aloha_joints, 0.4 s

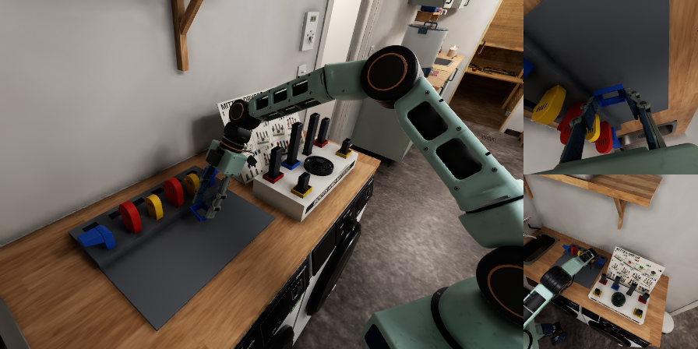R joints -10 57 29 73 5 52 -90, 526 395 77, -18 43 -88, -92 -40 -1, 59. Torso joints 424. Base. Camera -52 450 604, 76 -29 -58, -29 -95 9
[-0.174, 0.990, 0.508, 1.270, 0.088, 0.914, -1.573, 0.43, 0.424, 0.000, 0.000, 0.000]

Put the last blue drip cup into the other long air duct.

[-0.064, 0.820, 0.467, 1.356, 0.181, 0.941, -1.497, 0.41, 0.424, 0.000, 0.000, 0.000]
